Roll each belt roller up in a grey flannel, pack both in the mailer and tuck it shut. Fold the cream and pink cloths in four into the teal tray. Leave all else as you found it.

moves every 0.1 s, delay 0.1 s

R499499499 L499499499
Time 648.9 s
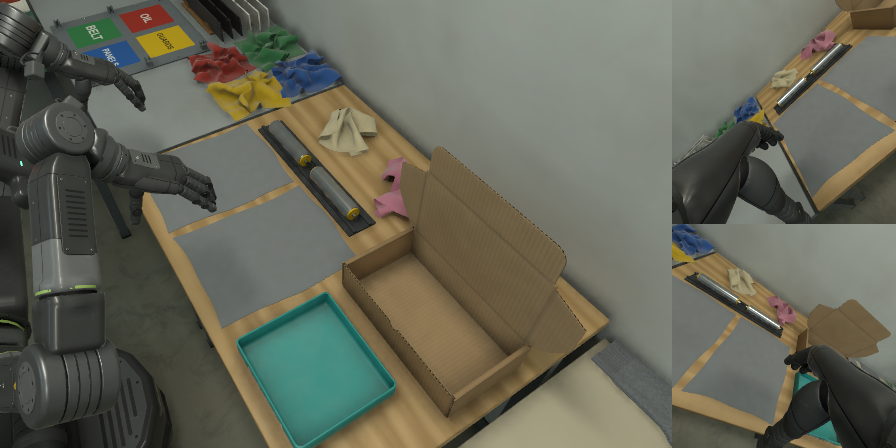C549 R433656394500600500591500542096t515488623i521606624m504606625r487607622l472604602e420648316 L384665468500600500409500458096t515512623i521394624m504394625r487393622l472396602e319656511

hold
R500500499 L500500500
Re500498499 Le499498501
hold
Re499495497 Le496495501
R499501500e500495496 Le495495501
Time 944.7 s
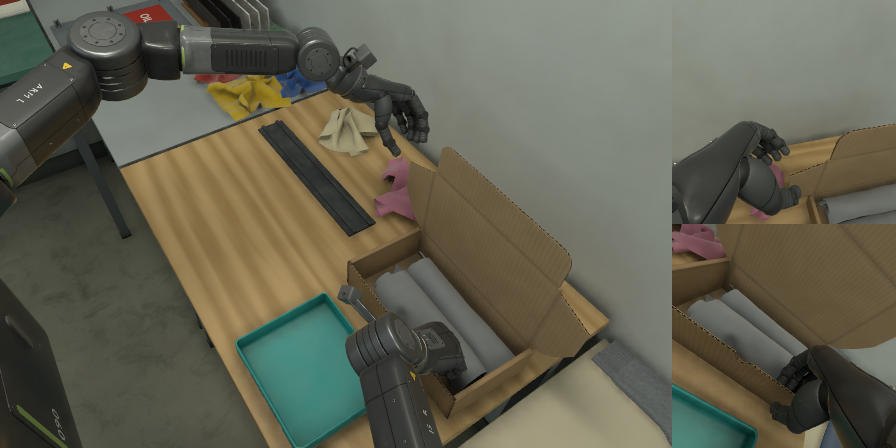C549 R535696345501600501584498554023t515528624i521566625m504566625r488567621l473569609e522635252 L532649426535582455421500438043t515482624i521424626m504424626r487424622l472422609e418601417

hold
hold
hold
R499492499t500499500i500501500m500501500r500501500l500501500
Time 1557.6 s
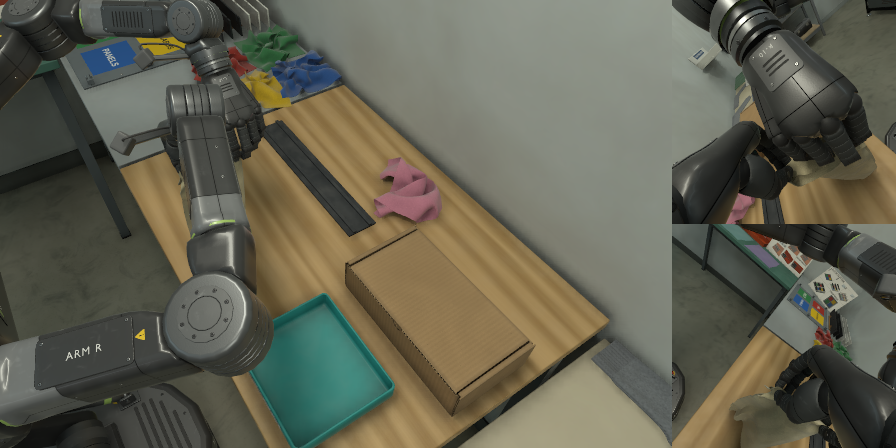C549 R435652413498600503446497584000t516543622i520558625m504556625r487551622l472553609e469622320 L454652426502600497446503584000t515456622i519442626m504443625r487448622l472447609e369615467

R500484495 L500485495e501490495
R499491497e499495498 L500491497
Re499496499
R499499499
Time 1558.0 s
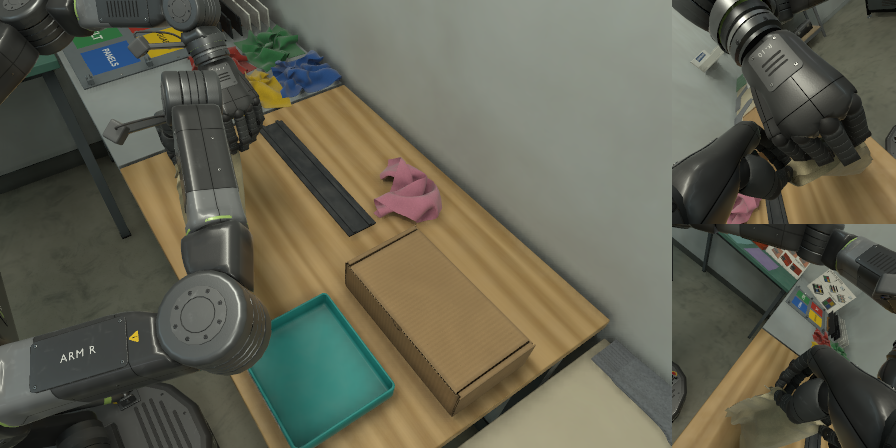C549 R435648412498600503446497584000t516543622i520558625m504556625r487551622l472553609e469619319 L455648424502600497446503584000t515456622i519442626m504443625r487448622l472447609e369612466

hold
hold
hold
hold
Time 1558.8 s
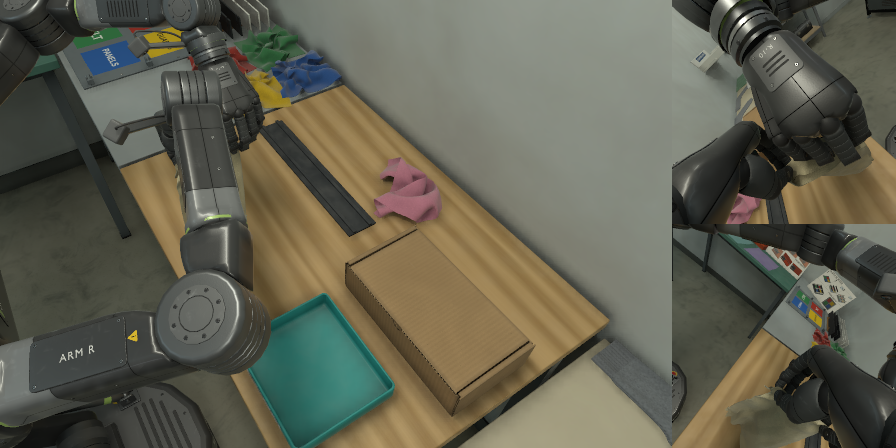C549 R435648412498600503446497584000t516543622i520558625m504556625r487551622l472553609e469619319 L455648425502600497446503584000t515456622i519442626m504443625r487448622l472447609e369613466

hold
hold
hold
hold
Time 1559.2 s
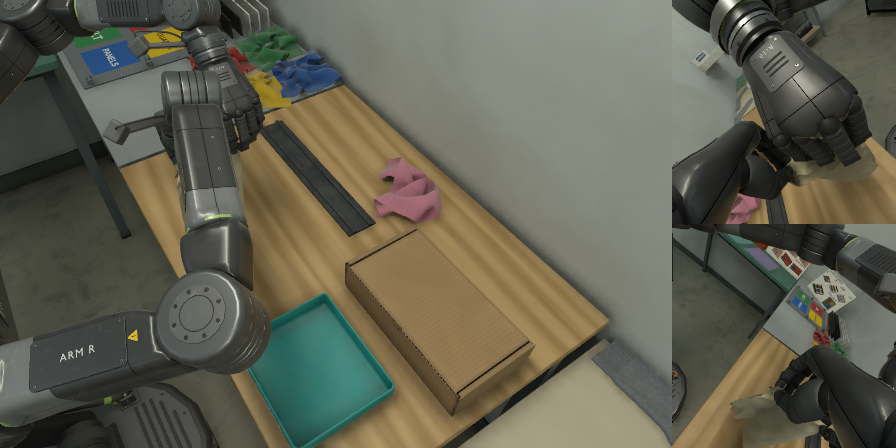C549 R435648412498600503446497584000t516543622i520558625m504556625r487551622l472553609e469619319 L455648425502600497446503584000t515456622i519442626m504443625r487448622l472447609e369613466

hold
hold
hold
hold
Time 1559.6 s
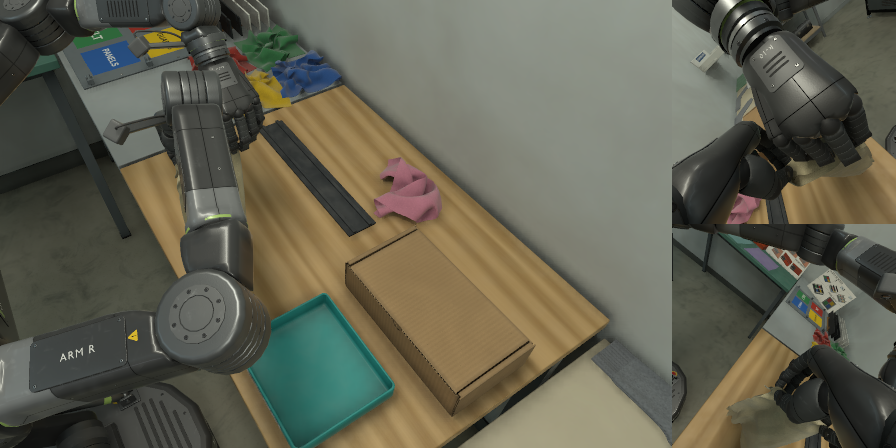C549 R435648412498600503446497584000t516543622i520558625m504556625r487551622l472553609e469619319 L455648425502600497446503584000t515456622i519442626m504443625r487448622l472447609e369613466

hold
hold
hold
hold
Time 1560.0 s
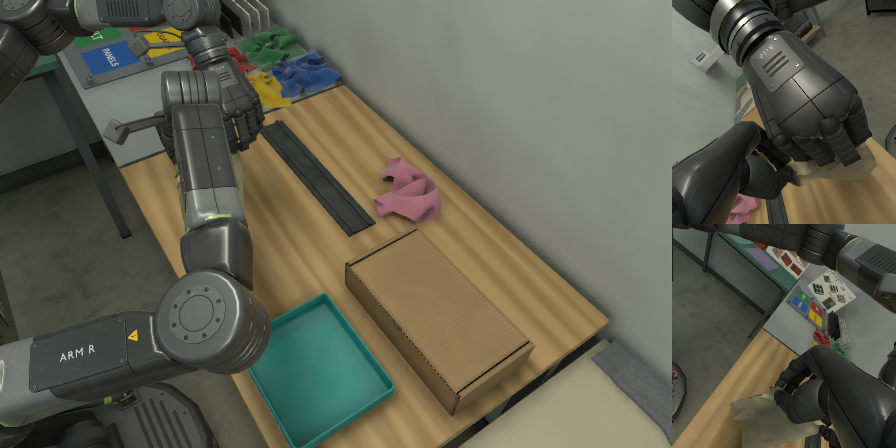C549 R435648412498600503446497584000t516543622i520558625m504556625r487551622l472553609e469619319 L455648425502600497446503584000t515456622i519442626m504443625r487448622l472447609e369613466

hold
hold
hold
hold
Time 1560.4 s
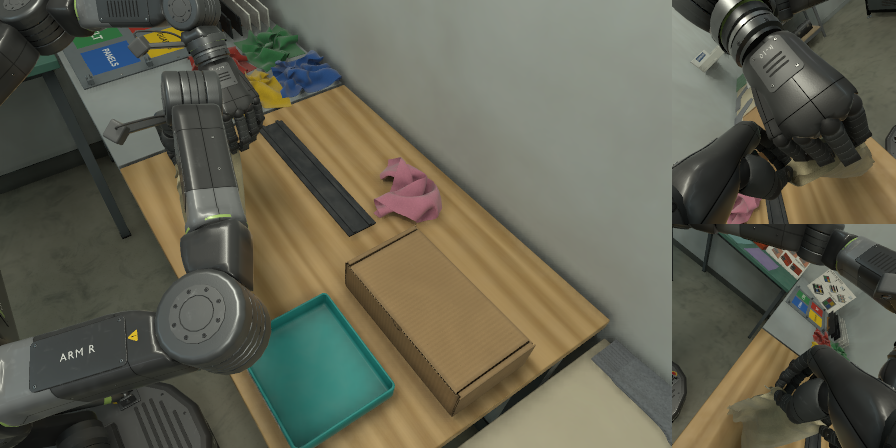C549 R435648412498600503446497584000t516543622i520558625m504556625r487551622l472553609e469619319 L455648425502600497446503584000t515456622i519442626m504443625r487448622l472447609e369613466

hold
hold
hold
hold
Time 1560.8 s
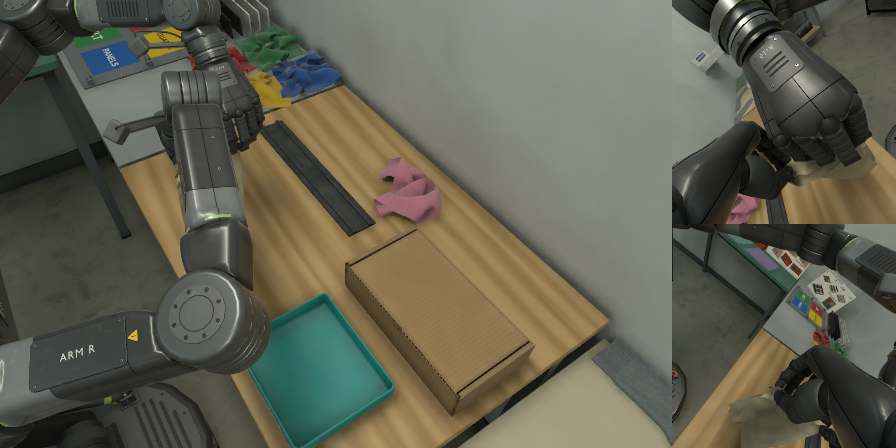C549 R435648412498600503446497584000t516543622i520558625m504556625r487551622l472553609e469619319 L455648425502600497446503584000t515456622i519442626m504443625r487448622l472447609e369613466

hold
hold
hold
hold
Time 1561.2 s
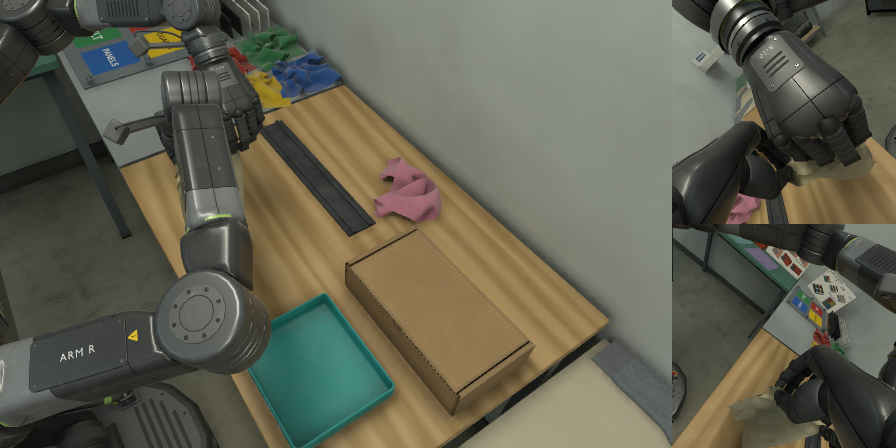C549 R435648412498600503446497584000t516543622i520558625m504556625r487551622l472553609e469619319 L455648425502600497446503584000t515456622i519442626m504443625r487448622l472447609e369613466

hold
hold
hold
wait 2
B500496500
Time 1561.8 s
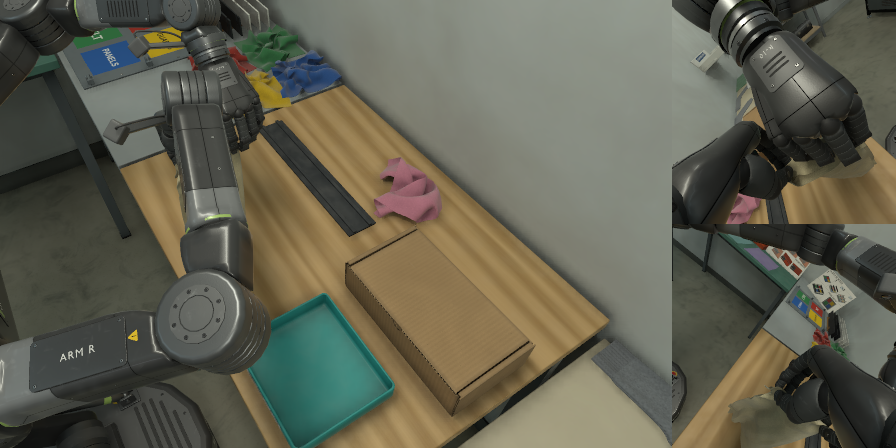C549 R435648412498600503446497584000t516543622i520558625m504556625r487551622l472553609e469619319 L455648425502600497446503584000t515456622i519442626m504443625r487448622l472447609e369613466

B500486500
B500472500
B499459499
L503499492501500500500 B499450499
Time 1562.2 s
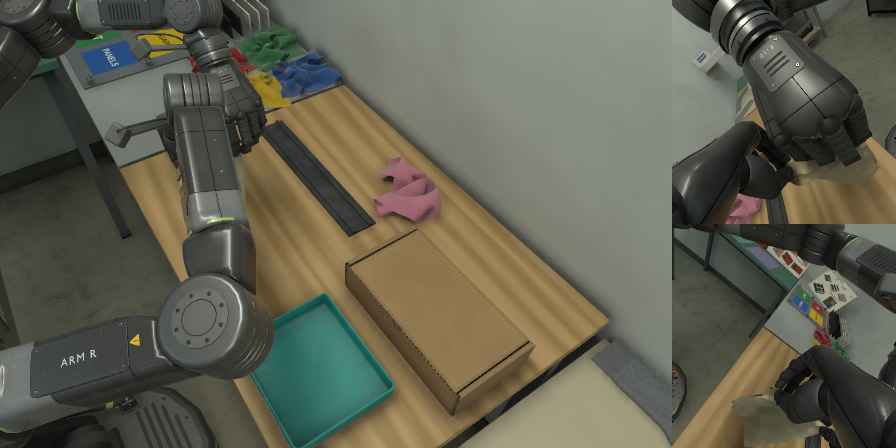C549 R439648406499600502445497584000t516543622i520558625m504556625r487551622l472553609e475620309 L458648419502600497446504584000t515456622i519442626m504443625r487448622l472447609e376612456

B499444499
B500444499
B500448499
B500455499
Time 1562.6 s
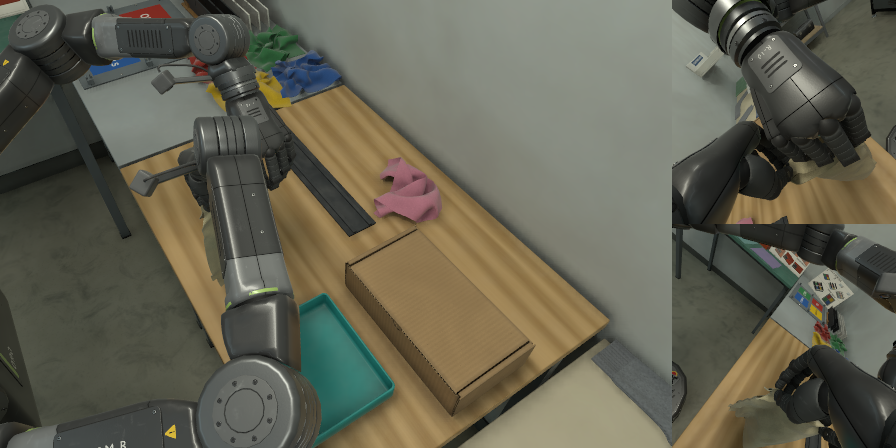C549 R453648384498600503446496584000t516543622i520558625m504556625r487551622l472553609e488619289 L473648396502600498446503584000t515456622i519442626m504443625r487448622l472447609e388613436

L498499503 B499464499
B499476499
B500490500
hold
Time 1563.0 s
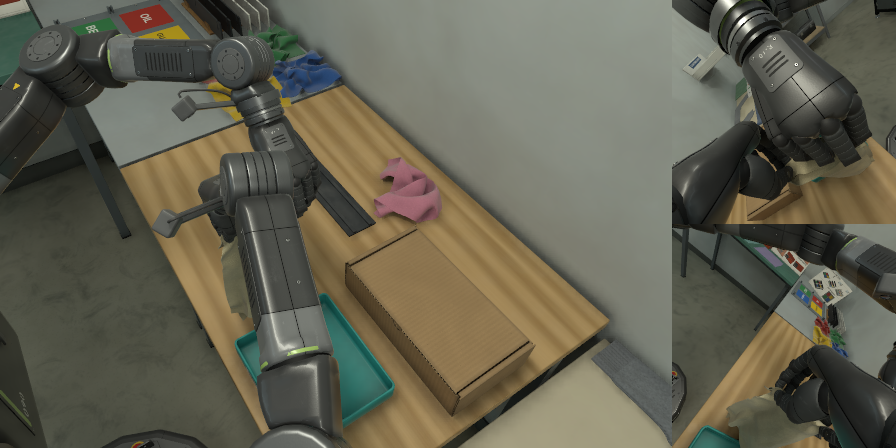C549 R461648372498600503446496584000t516543622i520558625m504556625r487551622l472553609e493619280 L480648384502600498446503584000t515456622i519442626m504443625r487448622l472447609e394613427

hold
hold
hold
hold
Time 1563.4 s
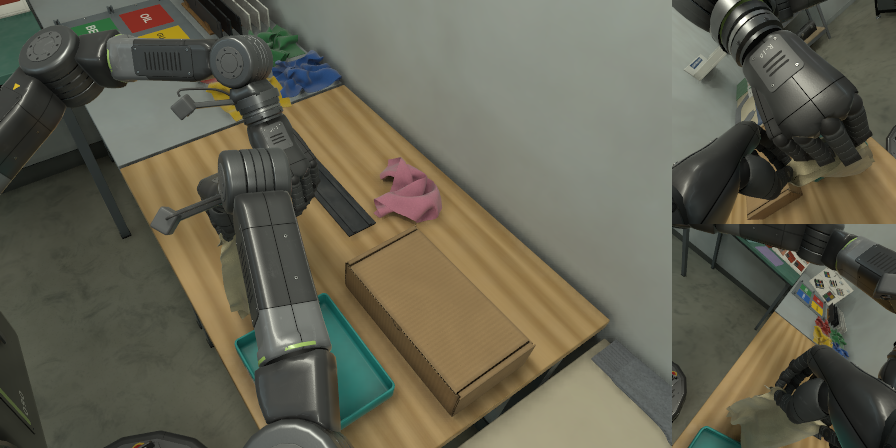C549 R460648374498600503446497584000t516543622i520558625m504556625r487551622l472553609e493619280 L479648387502600497446504584000t515456622i519442626m504443625r487448622l472447609e394613427

hold
hold
hold
hold
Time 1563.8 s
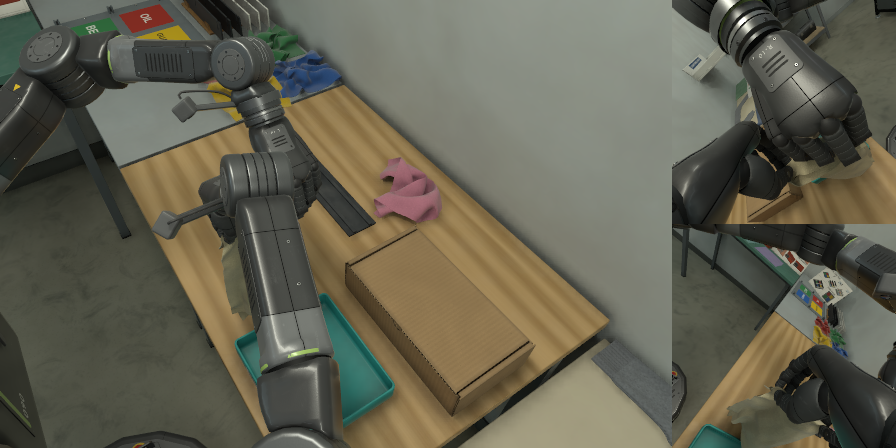C549 R460648373498600503446497584000t516543622i520558625m504556625r487551622l472553609e493619280 L480648386502600497446503584000t515456622i519442626m504443625r487448622l472447609e394613427

L499499499
hold
hold
hold
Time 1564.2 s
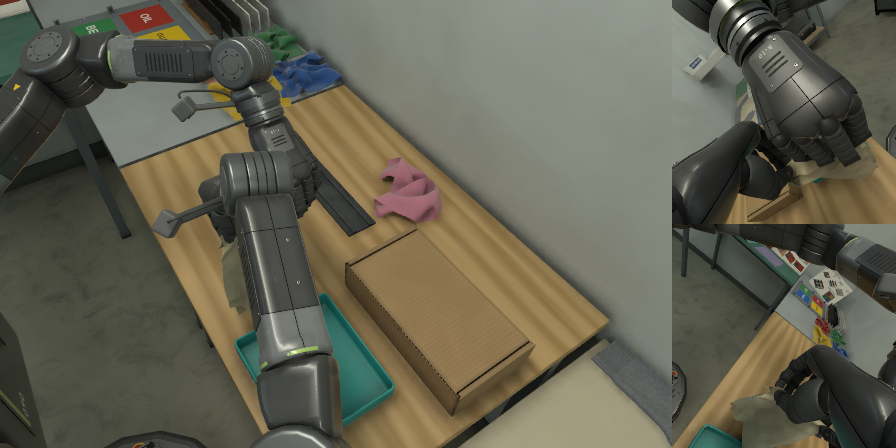C549 R460648373498600503446497584000t516543622i520558625m504556625r487551622l472553609e493619280 L480648386502600497446503584000t515456622i519442626m504443625r487448622l472447609e394613427

hold
hold
hold
hold
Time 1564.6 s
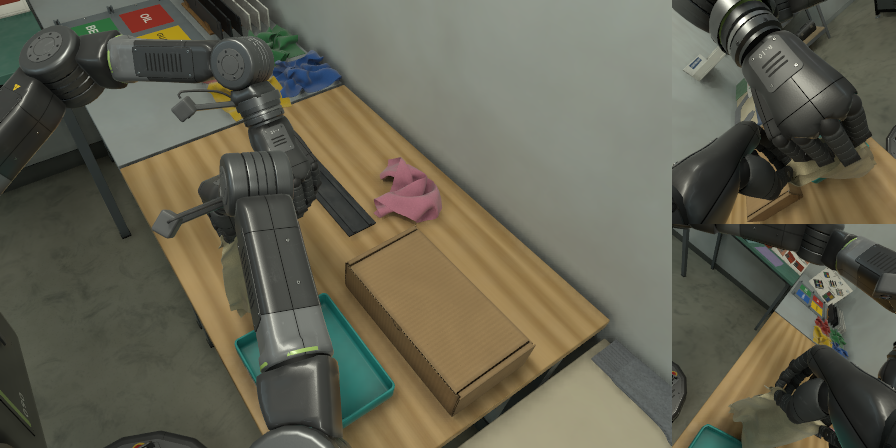C549 R460648373498600503446497584000t516543622i520558625m504556625r487551622l472553609e493619280 L480648386502600497446503584000t515456622i519442626m504443625r487448622l472447609e394613427

hold
hold
hold
hold
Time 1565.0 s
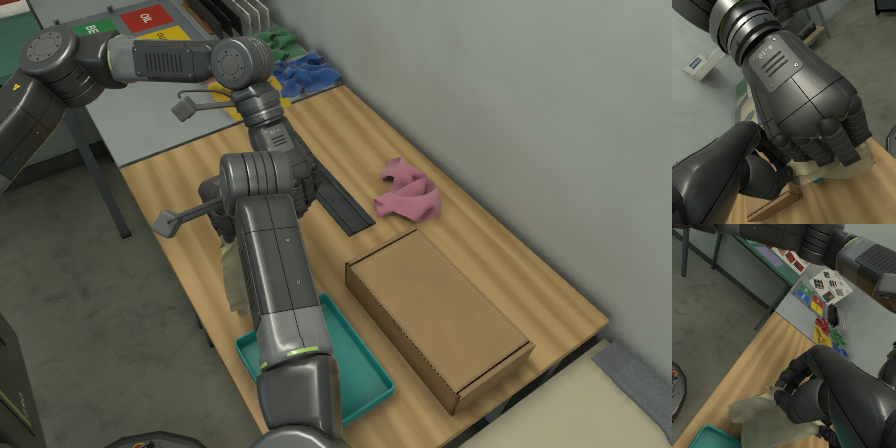C549 R460648373498600503446497584000t516543622i520558625m504556625r487551622l472553609e493619280 L480648386502600497446503584000t515456622i519442626m504443625r487448622l472447609e394613427

R498500504 L497500504
R496501509 L496501509
R494502513 L494502513
R493502514 L493503515
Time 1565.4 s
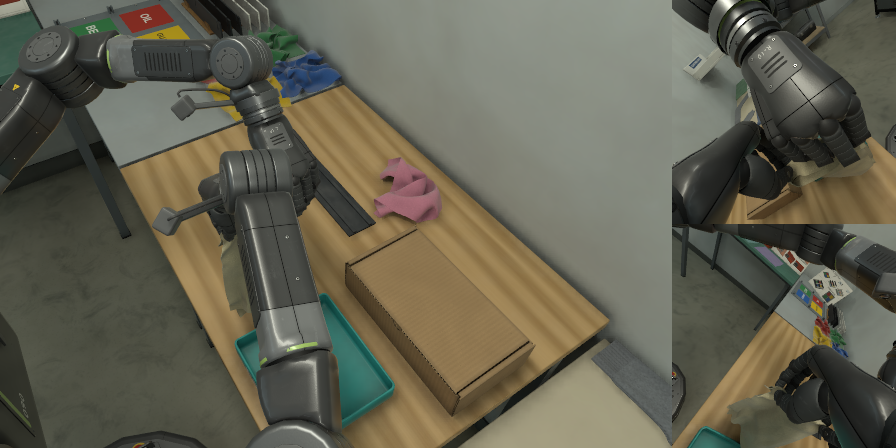C549 R460649376498600503446497584000t516543622i520558625m504556625r487551622l472553609e493619283 L479649388502600497446503584000t515456622i519442626m504443625r487448622l472447609e393614429

R494503512500499500500 L494503513500499500500
R496504509 L496504509
R497507504 L498507504
R499511500 L499511500
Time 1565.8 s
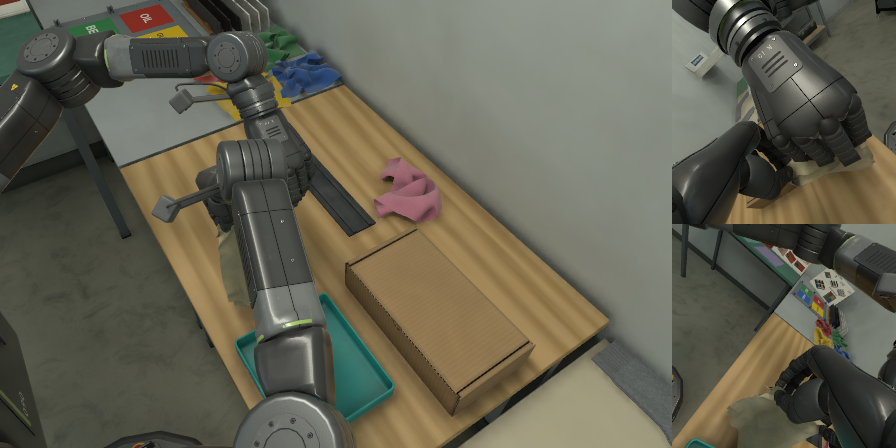C549 R458651381498600502445497584000t516543622i520558625m504556625r487551622l472553609e492620287 L477651393502600497445504584000t515456622i519442626m504443625r487448622l472447609e391616431

R499514499 L499514499
R499516499 L499516499e501506502
R499515499 L499515499e501503501
R500512498 L500512498
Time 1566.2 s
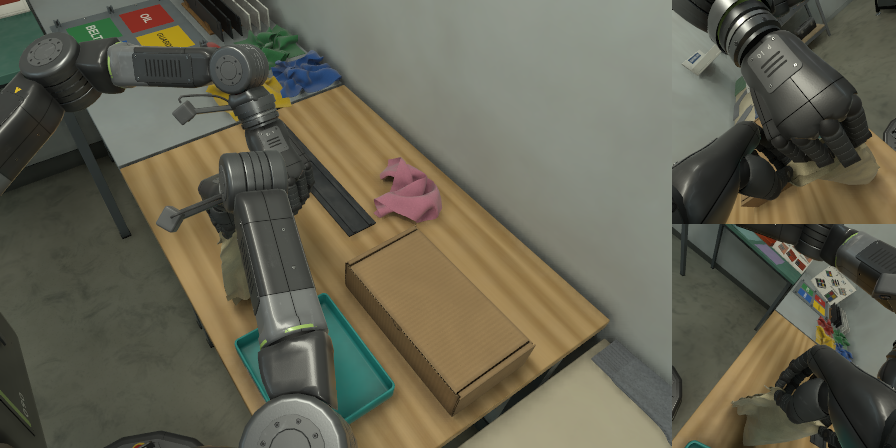C549 R457657381498600503445497584000t516543622i520558625m504556625r487551622l472553609e493624287 L477657393502600497445503584000t515456622i519442626m504443625r487448622l472447609e390618432

R501508496 L501508496
R503505493 L503505494
R506503489e503501487 L506503489
R509502485 L509502485
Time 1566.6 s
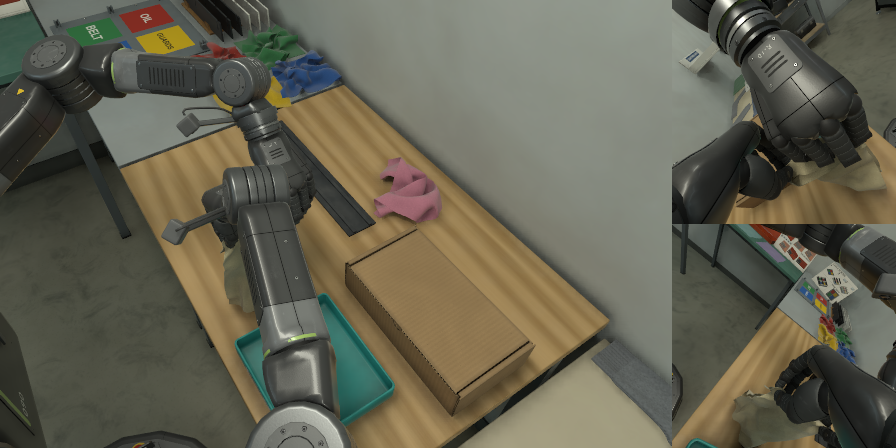C549 R459661379498600503445497584000t516543622i520558625m504556625r487551622l472553609e494625284 L478661392502600497445503584000t515456622i519442626m504443625r487448622l472447609e392619431

R511501481 L511501481
R512501478 L513501478
R513501477 L513501477
R513502477 L513501477e516497488
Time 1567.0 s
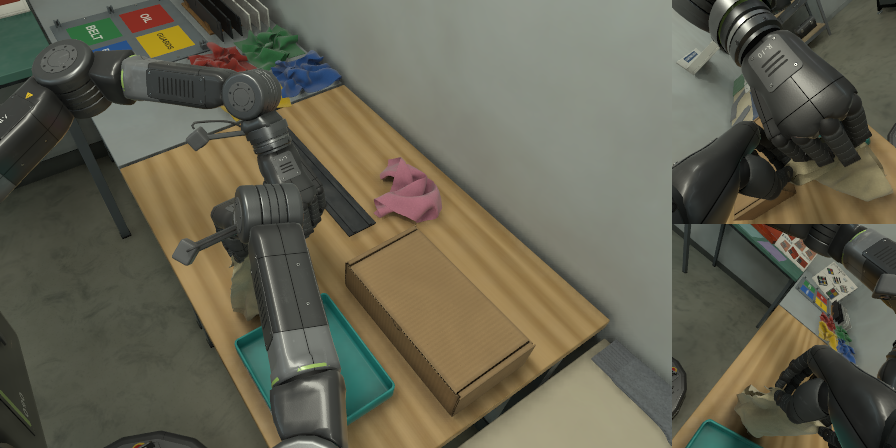C549 R464662372498600503445496584000t516543622i520558625m504556625r487551622l472553609e495627275 L483662384502600497445503584000t515456622i519442626m504443625r487448622l472447609e398619427

R513502478 L513501478e517497487
R512502480 L512502480e516500488
R511504482 L511504482e515502489
R510504483 L510504483499500499500e513501490
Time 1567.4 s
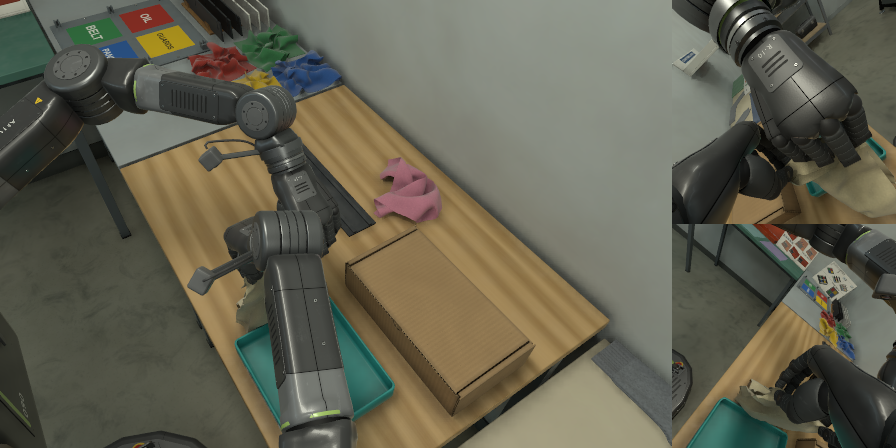C549 R469663363498600503445496584000t516543622i520558625m504556625r487551622l472553609e496630267 L489663375502600497445503584000t515456622i519442626m504443625r487448622l472447609e404619422

R509505483499500499500 L509505484
R508506484498500499500 L509506484499500499500
R509507485498500499500 L509507484499500499500
R509507485498500499500 L509507484499500499500
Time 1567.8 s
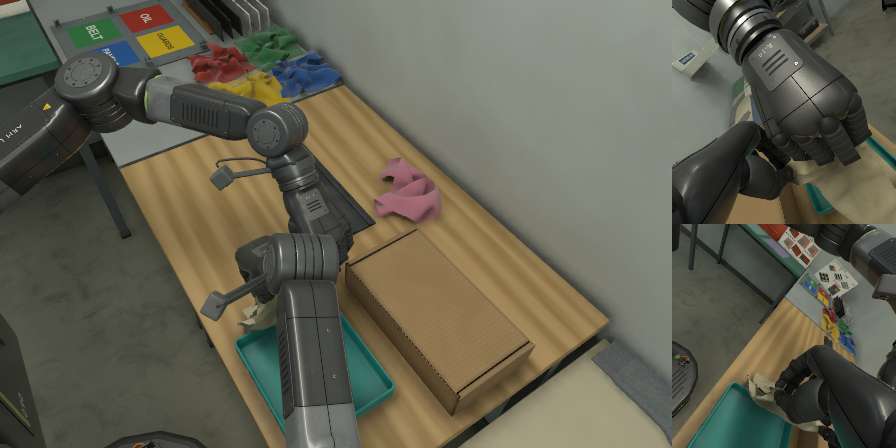C549 R474666356499600502445498584000t516543622i520558625m504556625r487551622l472553609e496631260 L493666368502600496445505584000t515456622i519442626m504443625r487448622l472447609e409620419

R509508484497500498500 L509507485498500498500
R509508484 L509508485
R508508485498500499500e498500486 L508508485498500499500
R508509485498500499500e498500488 L508508485498500499500
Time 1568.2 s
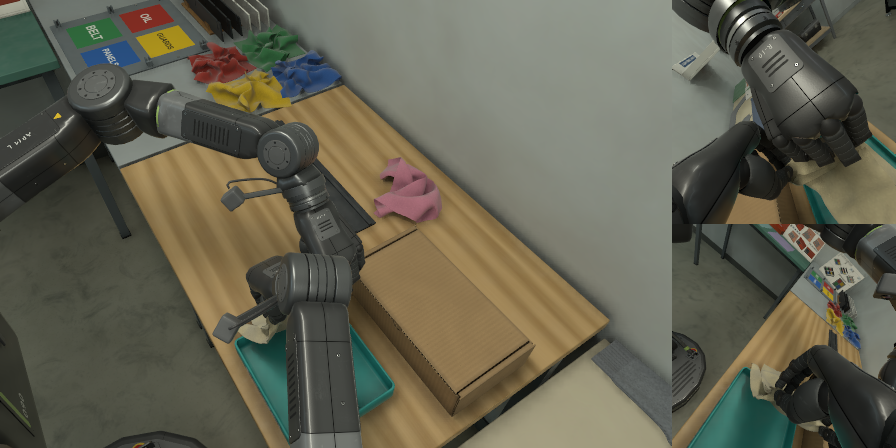C549 R478670349501600499445501584000t516543622i520558625m504556625r487551622l472553609e495633254 L497670362504600494446507584000t515456622i519442626m504443625r487448622l472447609e414623415

R508509485498500498500 L508509485
R509510485498500498500 L509510485499500498500i501519492e511505489
R509510485498500499500 L509511484
R509512485498500499500i500481493 L509512485498500498500
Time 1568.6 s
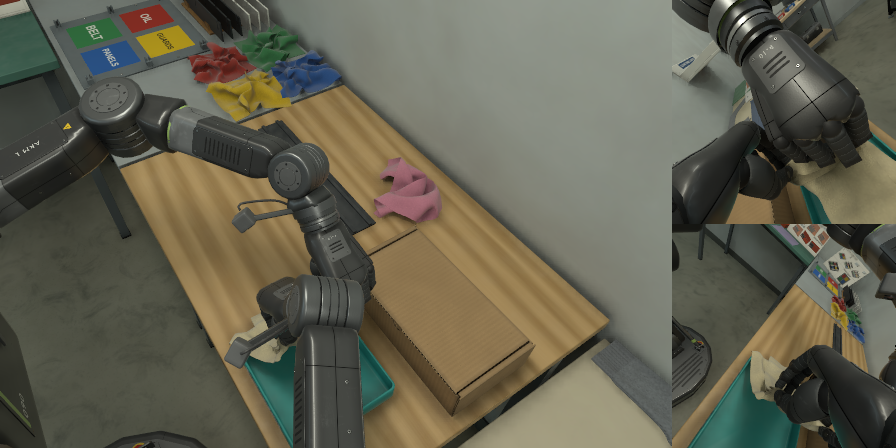C549 R483674343503600496445505584000t516543622i520558625m504556625r487551622l472553609e494634249 L502674355505600492446510583000t516456622i520442626m504443625r487448622l472447609e418626411

R508512485498500499500 L508512485
R508512485498500499500t502525487 L508512486498500499500
R508511486498500499500m501491496r500499500 L508511486498500499500
R507511487i496482492l500499500 L507511487
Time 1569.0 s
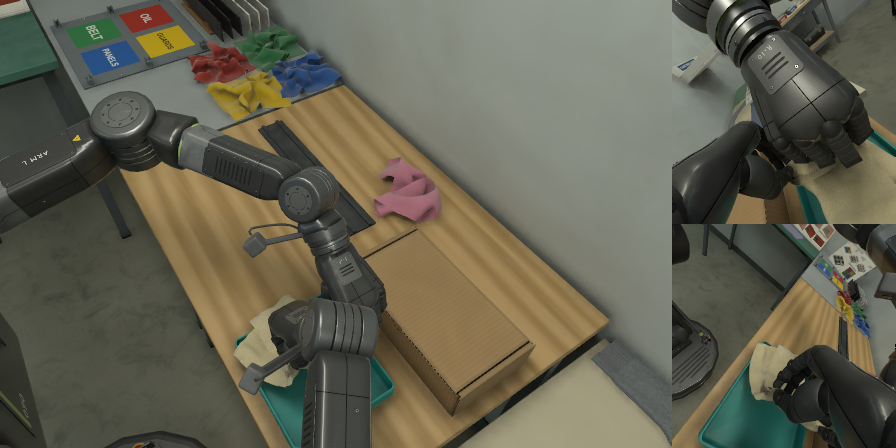C549 R487680336504600494446508584000t518543622i524557626m504556625r487551622l472553609e493637244 L506680349507599489446513583000t516456622i520442626m504443625r487448622l472447609e422631407

R507510488499500499500 L507510488499500498500
R506510488m500491496 L507510488
R506509488499500499500 L506509489499499499500e507506489
R506510488 L506509488498500499500e508507488
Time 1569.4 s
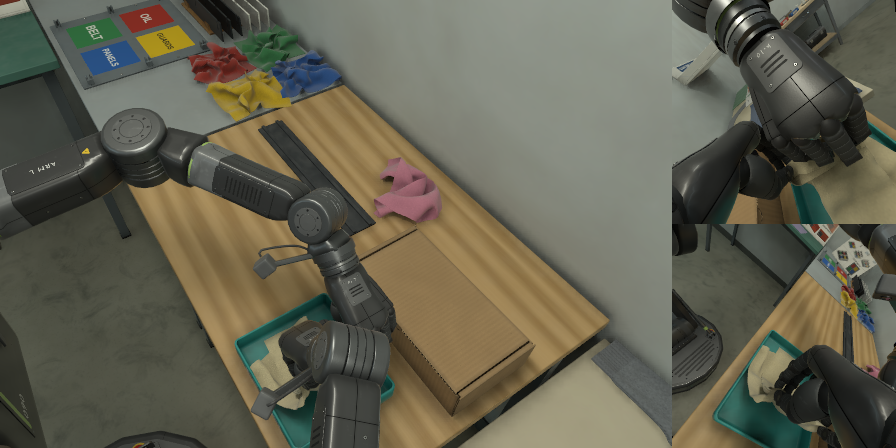C549 R490684331505600492445509583000t516543622i521558626m504555625r487550622l472552609e492639240 L510684343508599488446515583000t516456622i520442626m504443625r487448622l472447609e425634402

R506509489 L506508489e507510489
R506509490 L505509490499500499500e506513490
R504506492 L504506493e504511492
R502504494499500499500 L502504495e503509494
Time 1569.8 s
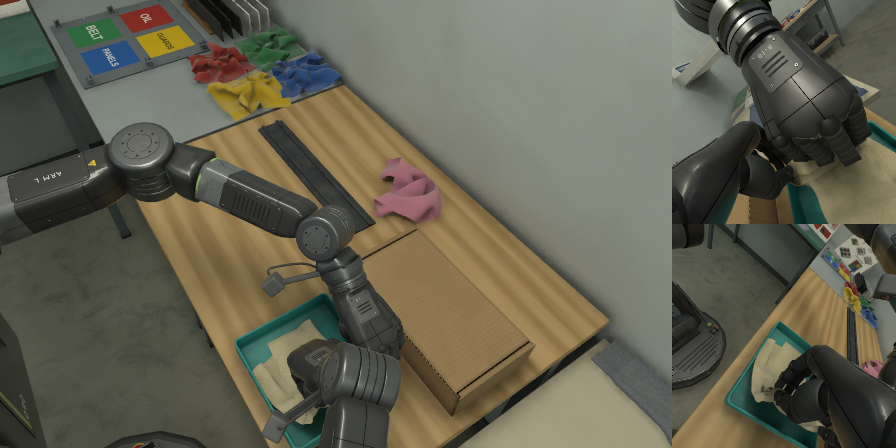C549 R493688326505600492445510583000t516543622i521558626m504555625r487550622l472552609e491640237 L512688339509599486446517583000t516456622i520442626m504443625r487448622l472447609e427638399

hold
R499499500
hold
hold
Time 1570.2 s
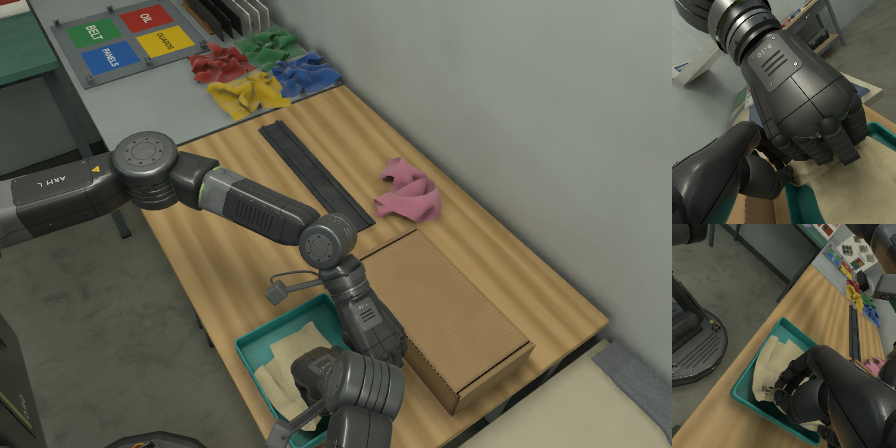C549 R494689325506599491445511583000t516543622i521558626m504555625r487550622l472552609e491641236 L513689338509599486446517583000t516456622i520442626m504443625r487448622l472447609e427639398

L499499500
hold
hold
R498499501
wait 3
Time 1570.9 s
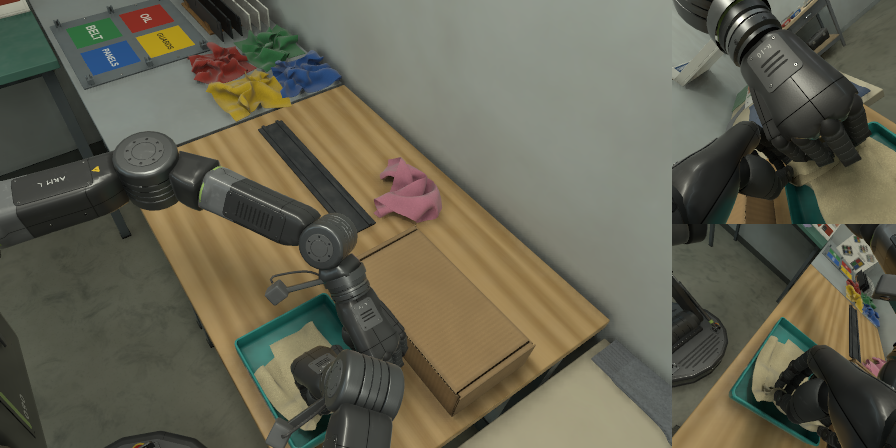C549 R494689325506599491445511583000t516543622i521558626m504555625r487550622l472552609e491641236 L513690338509599486446517583000t516456622i520442626m504443625r487448622l472447609e428640398

R496492504501500501500 L496492504
R493485508502500501500 L493485508501500501500e497498506
R491478512502501501500 L491478512502500501500
R490475513503501502500e502490506 L489476514502500502500
R489473514503500502500 L489473515503500502500
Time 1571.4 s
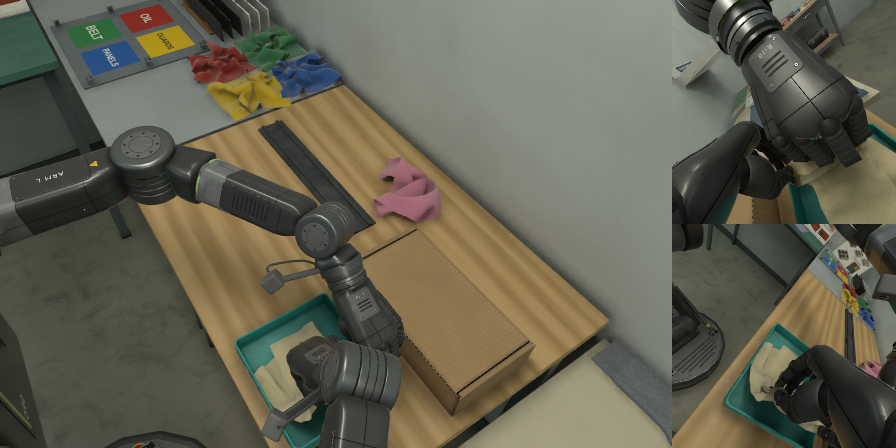C549 R491683329504600493446508584000t516543622i521558626m504555625r487550622l472552609e491638239 L511683341508599488446515583000t516456622i520442626m504443625r487448622l472447609e425636402

R489474514503500502500 L489473514503500502500
R490476514503500502500 L490475514503500502500
R491477514503500502500 L490476514502500502500
R490477514503500502500 L490476514502500502500
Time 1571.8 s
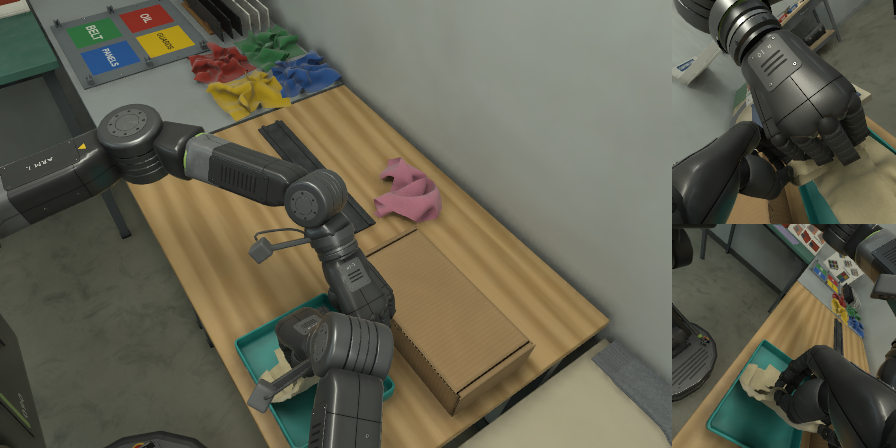C549 R487673335501600498446502584000t516543622i521558626m504555625r487550622l472552609e493635243 L507673347505600492446510583000t516456622i520442626m504443625r487448622l472447609e422629405

R489477513 L490477514503500502500
R489477513502500501500 L490477513
R490477512502500501500 L490478512502500501500
R492479511502500501500e502490509 L491479511502500501500e494486502
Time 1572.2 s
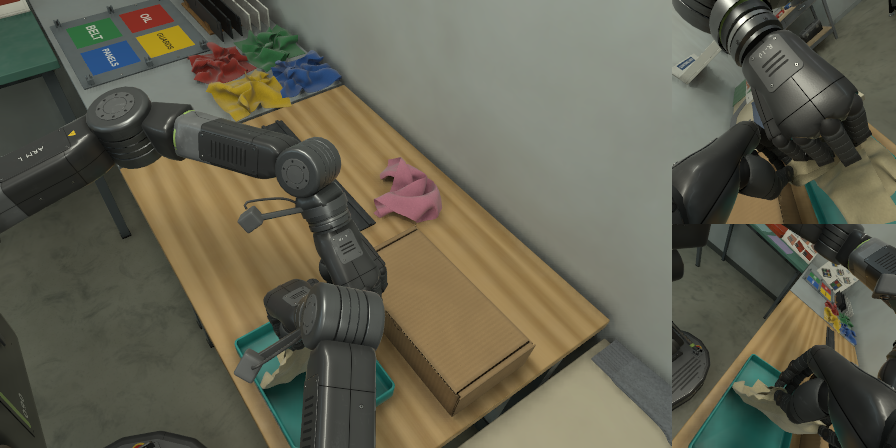C549 R484664341499600502446498584000t516543622i521558626m504555625r487550622l472552609e494632247 L503664353503600495445506584000t516456622i520442626m504443625r487448622l472447609e419624408

R493481510501500501500 L493480510e496485501
R493481509 L494481509e497489501
R494482508 L494481508
R494482507 L494482507
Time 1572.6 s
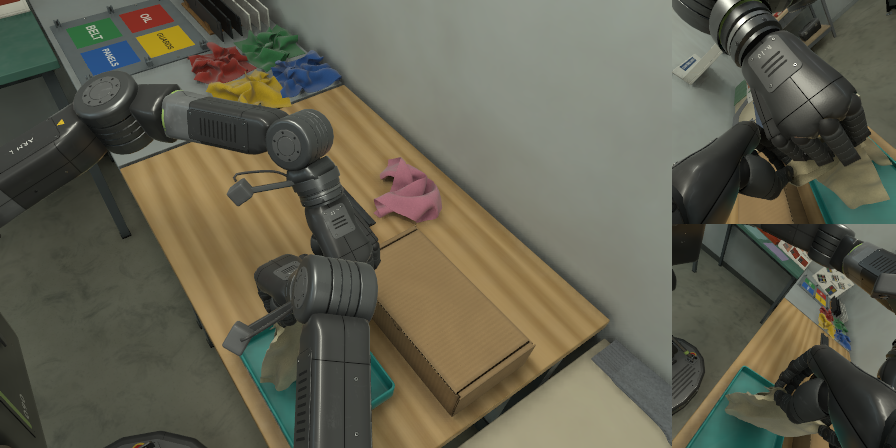C549 R481656345498600503446497584000t516543622i521558626m504555625r487550622l472552609e494628251 L501656357502600497445504584000t516456622i520442626m504443625r487448622l472447609e417619409

R494483506 L494483506
R495484505 L495484505
R495486505 L495485505
R496488504 L496489504
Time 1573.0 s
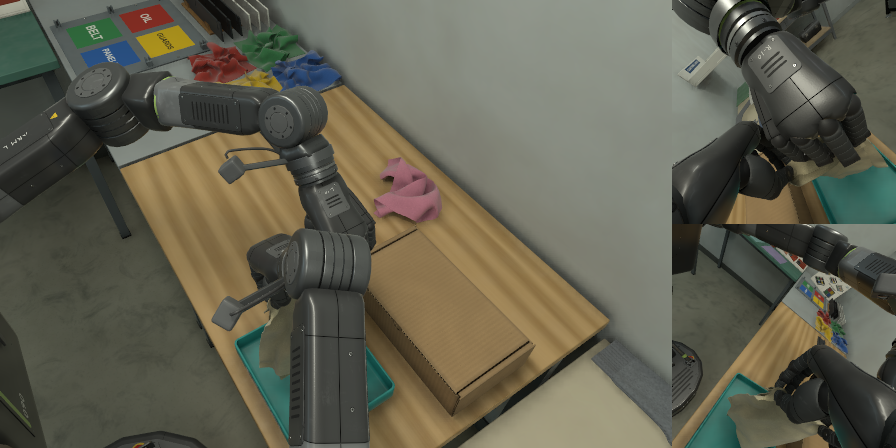C549 R480649347498600503446497584000t516543622i521558626m504555625r487550622l472552609e494625254 L499649359503600496445504584000t516456622i520442626m504443625r487448622l472447609e416616410

R497491503 L497491503
R498495502 L498495502
L498497501
R498499500
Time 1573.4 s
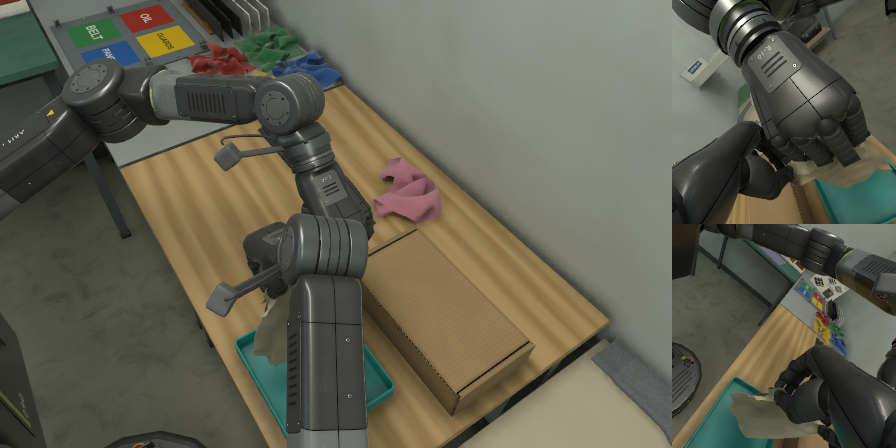C549 R479647348498600503446497584000t516543622i521558626m504555625r487550622l472552609e494624256 L498647360502600496445504584000t516456622i520442626m504443625r487448622l472447609e415616410

hold
hold
hold
hold
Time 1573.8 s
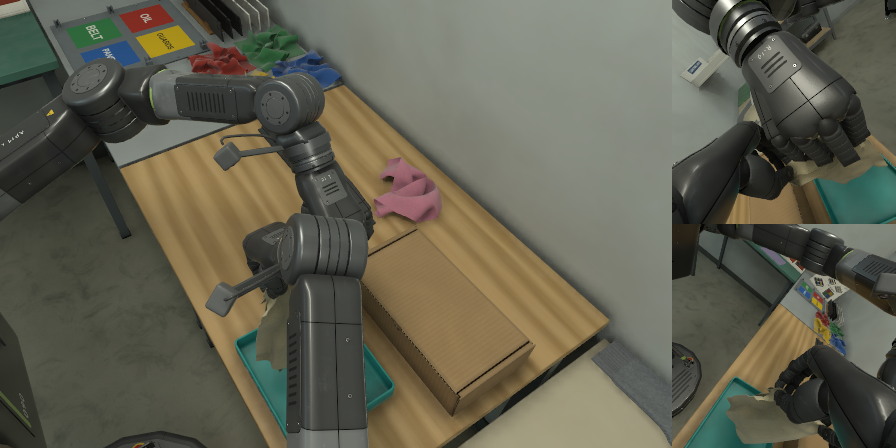C549 R479647348498600503446497584000t516543622i521558626m504555625r487550622l472552609e494624256 L498647360502600496445504584000t516456622i520442626m504443625r487448622l472447609e415616410

L498499501
hold
L498499501
hold
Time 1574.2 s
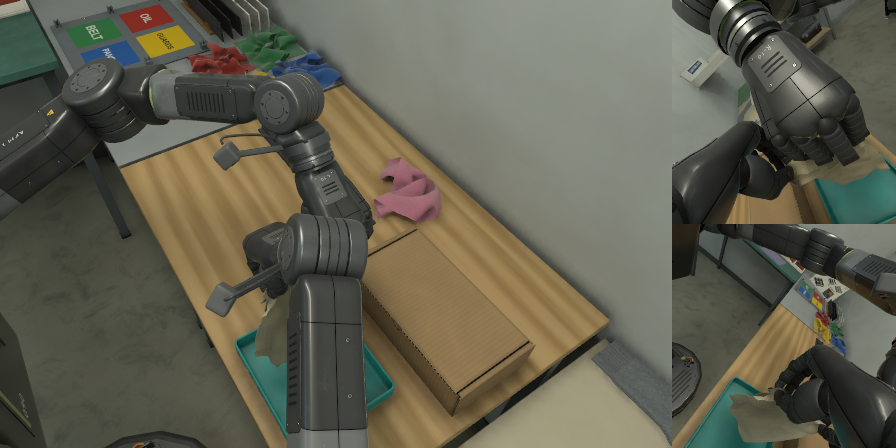C549 R479647348498600503446497584000t516543622i521558626m504555625r487550622l472552609e494624255 L498647361502600496445504584000t516456622i520442626m504443625r487448622l472447609e415616410

hold
hold
hold
hold
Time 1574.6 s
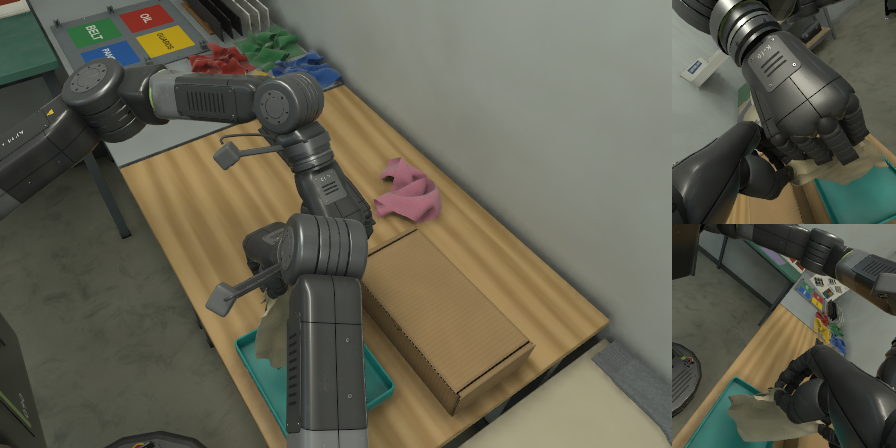C549 R479647348498600503446497584000t516543622i521558626m504555625r487550622l472552609e494624255 L498647361502600496445504584000t516456622i520442626m504443625r487448622l472447609e415616410

hold
hold
R495498502502500498500 L495496502502500498500
R492497504504500495500 L491492504503500496500
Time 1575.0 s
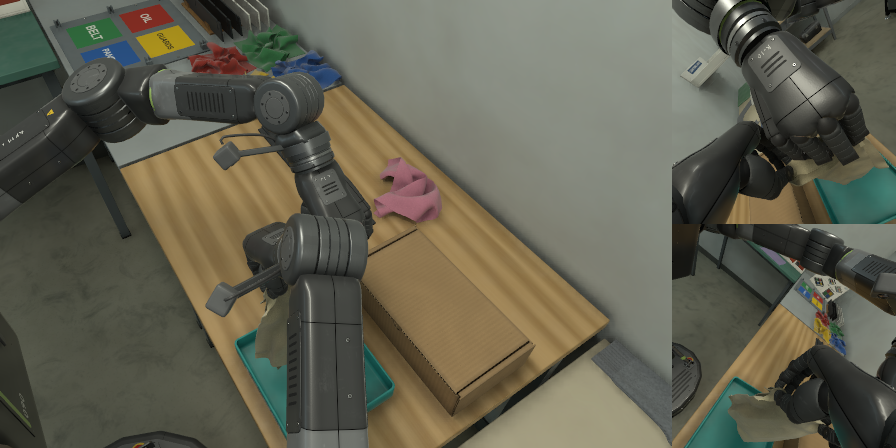C549 R479647348499600504446496584000t516543622i521558626m504555625r487550622l472552609e494624255 L498646361503600497445504584000t516456622i520442626m504443625r487448622l472447609e415615411

R488496506505500492500 L488489506505500493500
R486495508505500491500 L486488508506500492500
R485496509506500491500e498492499 L486488508506500491500e481488513
R486497509507500491500 L486489508506500491500e480486512
